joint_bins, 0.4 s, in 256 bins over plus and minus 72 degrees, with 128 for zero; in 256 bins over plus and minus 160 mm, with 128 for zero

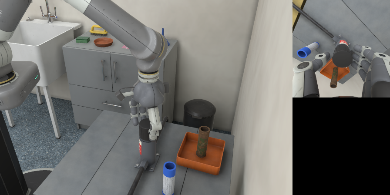R joints 23 37 4 85 -22 68 -145, 640 -219 160, 0 0 -100, -31 95 0, 70, tips 0 -47 176, 30 45 178, 0 46 178, -30 45 178. Torso joints 762. Camera 632 -916 696, 0 85 -52, 100 0 0

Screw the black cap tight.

134 129 136 128 123 129 94 81 128 138 128 128 118 128 128 118 127 128 118 128 128
